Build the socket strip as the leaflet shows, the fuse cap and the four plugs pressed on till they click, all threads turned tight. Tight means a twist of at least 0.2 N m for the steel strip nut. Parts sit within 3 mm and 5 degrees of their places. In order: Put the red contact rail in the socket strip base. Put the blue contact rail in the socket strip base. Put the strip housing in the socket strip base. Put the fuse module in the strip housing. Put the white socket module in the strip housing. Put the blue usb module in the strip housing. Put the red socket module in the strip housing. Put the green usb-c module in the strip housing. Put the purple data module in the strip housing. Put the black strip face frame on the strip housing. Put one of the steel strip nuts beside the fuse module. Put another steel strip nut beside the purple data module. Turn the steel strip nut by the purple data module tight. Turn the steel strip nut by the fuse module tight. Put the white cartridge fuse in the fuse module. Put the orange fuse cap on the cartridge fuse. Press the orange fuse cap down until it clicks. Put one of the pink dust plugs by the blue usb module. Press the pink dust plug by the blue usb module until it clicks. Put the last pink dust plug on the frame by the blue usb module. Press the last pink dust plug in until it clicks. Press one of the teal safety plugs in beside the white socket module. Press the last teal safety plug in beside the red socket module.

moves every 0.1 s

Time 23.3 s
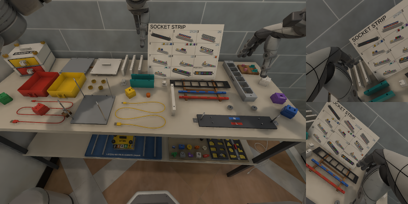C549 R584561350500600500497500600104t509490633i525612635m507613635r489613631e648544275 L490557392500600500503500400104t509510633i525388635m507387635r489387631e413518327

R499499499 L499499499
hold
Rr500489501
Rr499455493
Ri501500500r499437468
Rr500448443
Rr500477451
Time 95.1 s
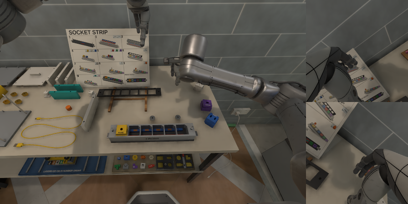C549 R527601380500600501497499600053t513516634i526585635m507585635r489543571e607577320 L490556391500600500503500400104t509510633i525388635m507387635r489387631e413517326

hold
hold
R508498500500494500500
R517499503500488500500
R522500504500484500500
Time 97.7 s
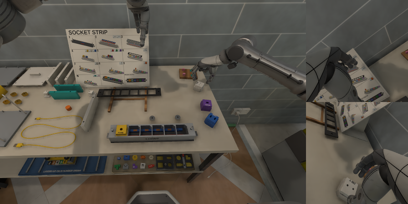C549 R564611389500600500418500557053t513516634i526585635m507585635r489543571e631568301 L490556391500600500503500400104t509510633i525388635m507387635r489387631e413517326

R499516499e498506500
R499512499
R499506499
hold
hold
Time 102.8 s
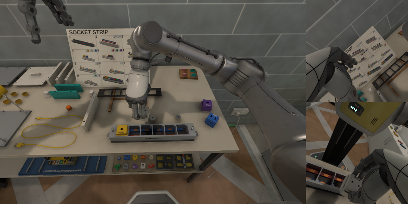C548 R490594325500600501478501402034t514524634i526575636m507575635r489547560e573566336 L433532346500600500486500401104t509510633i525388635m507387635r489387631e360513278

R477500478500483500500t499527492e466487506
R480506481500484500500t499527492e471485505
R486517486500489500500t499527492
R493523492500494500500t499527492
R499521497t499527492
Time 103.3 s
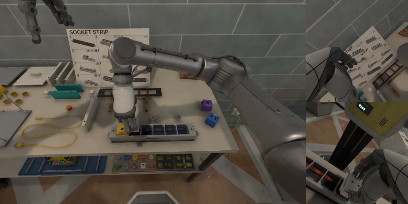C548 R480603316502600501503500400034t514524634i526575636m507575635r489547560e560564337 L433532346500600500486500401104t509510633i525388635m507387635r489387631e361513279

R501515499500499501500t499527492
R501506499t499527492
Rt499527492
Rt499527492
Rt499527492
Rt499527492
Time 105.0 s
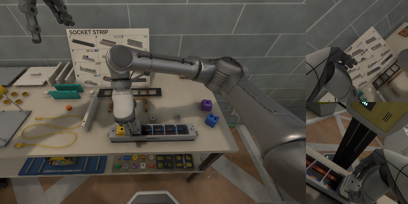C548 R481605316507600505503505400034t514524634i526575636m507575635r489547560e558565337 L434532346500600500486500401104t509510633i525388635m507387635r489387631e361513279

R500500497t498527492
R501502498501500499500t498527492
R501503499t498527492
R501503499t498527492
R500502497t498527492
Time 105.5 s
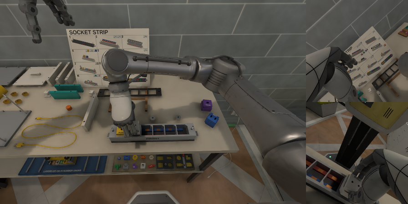C548 R480607316510599508503508400034t514524634i526575636m507575635r489547560e556564337 L434532346500600500486500401104t509510633i525388635m507387635r489387631e361513279

R498501496t498527492
Rt498527492
R500500498t498527492
R501501499499500502500t498527492
R502503500498500503500t498527492
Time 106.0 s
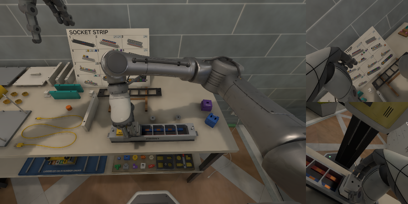C548 R480607315509599508503507400034t514524634i526575636m507575635r489547560e556565337 L434532346500600500486500401104t509510633i525388635m507387635r489387631e361513279

R503504501496500504500t498528492
R504504502496500504500t498528492
R504505502496500504500t498528492
R504505502496500504500t498527492
R503505501t498527492
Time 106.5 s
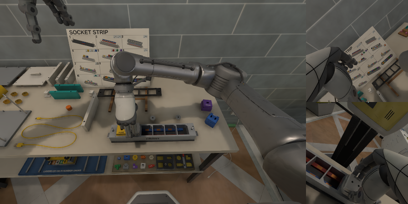C548 R481610316502600500503500400034t514524634i526575636m507575635r489547560e560570336 L434532346500600500486500401104t509510633i525388635m507387635r489387631e361513279

R502506500t498527492
R501506499t498527492
R501505499t498527492
R501503499t498527492
Rt497527492
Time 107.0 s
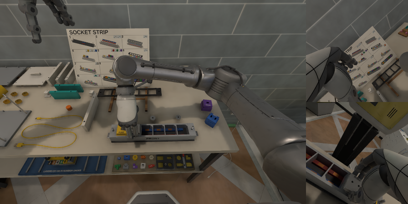C548 R481613316502600500503500400034t514524634i526575636m507575635r489547560e561572335 L434532346500600500486500401104t509510633i525388635m507387635r489387631e361513279

Rt497527492
Rt497527492
Rt497524493i499488496m500489496
Rt499510498i500495499m500495499
Rt500499500i500501500m499500500
Rm500501500
Rm500501500
Rt500500499i500501500m500501500
Rt500498500i500502500m500502500
Rt499495500i500507500m500507500r500499502
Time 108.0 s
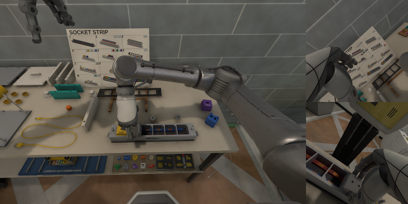C548 R481613316502600500503500400041t514521634i526578636m507578636r489547560e561572335 L434532346500600500486500401104t509510633i525388635m507387635r489387631e361513279

Rt499493501i500509500m500510500r500497506
Rt499496500i500506500m500510499r500497507
Rm500504499r500498507
Rm500499500r500499505
hold
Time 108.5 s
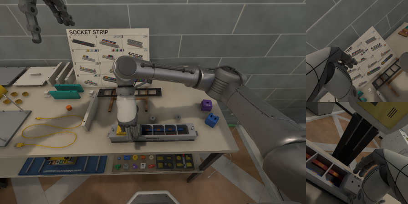C548 R481614316502600500503500400054t513516634i526585636m507587635r489543570e561572335 L434532346500600500486500401104t509510633i525388635m507387635r489387631e361513279

Rr500500502
R501498499m500499500
R501490499
R502480499
R509473500500502500500
R519470502500504500500e519481503
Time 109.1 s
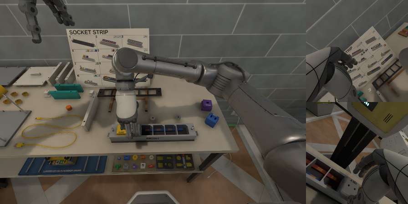C548 R482608316502600500502500400053t513516634i526585636m507585635r489543571e562568336 L434532346500600500486500401104t509510633i525388635m507387635r489387631e361513279

R534479506500508500500e538488499
R546492509500512500500e553497493
R553499509500513500500e560502487
R554500509500513500500e559500483
R553500509499513500500e558499479 L500499498
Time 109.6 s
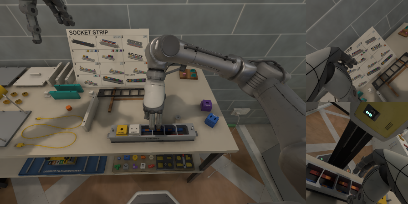C549 R506601321501600500481500402053t513516634i526585636m507585635r489543571e590565331 L434532346500600500486500401104t509510633i525388635m507387635r489387631e360513279

R552500508499514500500e554496476
R552500509500514500500
R553500509500513499500
R553499509500513499500
R552499509500513500500
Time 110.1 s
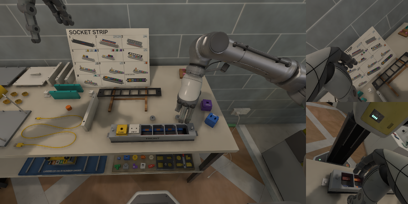C548 R535601327500600500456500410053t513516634i526585636m507585635r489543571e620562315 L433532345500600500486500401104t509510633i525388635m507387635r489387631e360513278

R552500509500513500500
R552500509500513499500
R550501509500512499500
R547503508501512499500e523487469
R531509505501508499500e515492479
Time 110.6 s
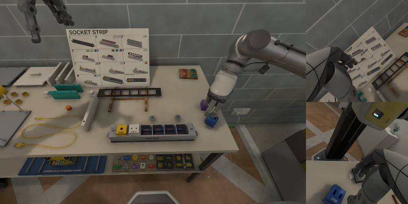C548 R563602332500600500435500424053t513516634i526585636m507585635r489543571e638555294 L433532346500600500486500401104t509510633i525388635m507387635r489387631e360513279

R512515502500503500500
R502513500
hold
hold
hold
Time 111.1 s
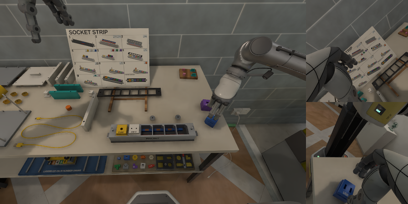C548 R566606333500600500433499426053t513516634i526585636m507585635r489543571e640556292 L433532346500600500486500401104t509510633i525388635m507387635r489387631e360513279

hold
hold
hold
R498499499
hold
hold
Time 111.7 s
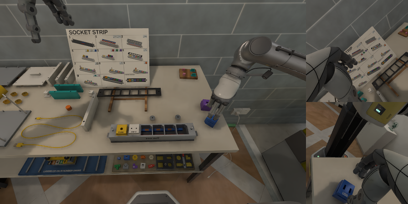C548 R565606333500600500433500426053t513516634i526585636m507585635r489543571e640556292 L433532346500600500486500401104t509510633i525388635m507387635r489387631e360513279

hold
R500507499
R500515500
R500518500
R500518499
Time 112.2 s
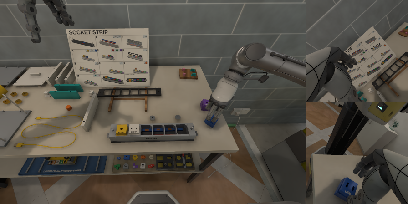C548 R565612333500600499433499426053t513516634i526585636m507585635r489543571e639559292 L433532346500600500486500401104t509510633i525388635m507387635r489387631e360513279

R501516499
R500513499
R500507499
hold
hold
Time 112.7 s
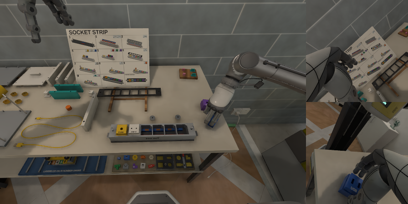C548 R566618333500600500433500426053t513516634i526585636m507585635r489543571e639562292 L433532346500600500486500401104t509510633i525388635m507387635r489387631e360513279

hold
R500498499501500500500
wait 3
Rt500503500i500496500m500497500
Rt501505500i500495500m500495500
Ri500494500m500495500
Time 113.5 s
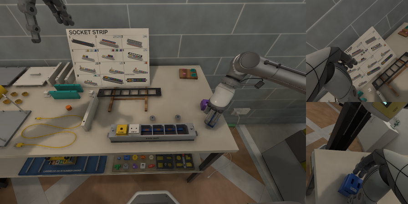C548 R566617333500600500433500426048t513518634i526582636m507583635r489543571e639562292 L433532346500600500486500401104t509510633i525388635m507387635r489387631e360513279

Rt501504500i500494500m500495500
Rt501503500i500494500m500495500
Rt500503501i500494500m500495500
Rt500503501i500497500m500495500
Rt500501500m500499500
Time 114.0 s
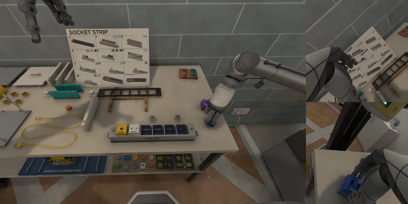C548 R566617333500600501433500426038t514522635i526575636m507576636r489543571e639562292 L433532346500600500486500401104t509510633i525388635m507387635r489387631e360513279

Rt501511497i499494498m500496498r500500499
Rt502522495i498488497m500491497r500500497
Rt503529491i498485495m499487495
Rt502528492i498485496r500500497
R499494499t503529492i498484496m499486496r500500497
R499487499t502528492r500500497
R500478499t502529492r500500497
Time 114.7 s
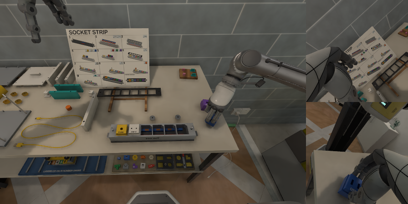C548 R565615333500600500433500426034t514524634i526574636m506574635r489543566e639561292 L433532346500600500486500401104t509510633i525388635m507387635r489387631e360513279

R500470499t502529492m500487495r500501497
R500465499t502529492r500501497
R500464499t502529492r500501497
R500469499t502529492r500501498
R500477499t502529492
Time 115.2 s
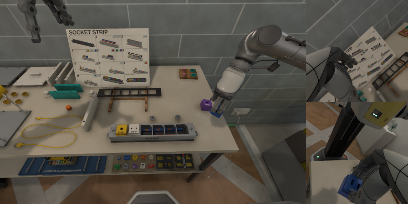C548 R565598333500600501433500426034t514523634i526573636m507574635r489545561e640553293 L433532346500600500486500401104t509510633i525388635m507387635r489387631e360513279

R500486499t502529492r500502499
Rt502529492
Rt502529492
Rt502529492
Rt502529492
Rt502529492 B499502499
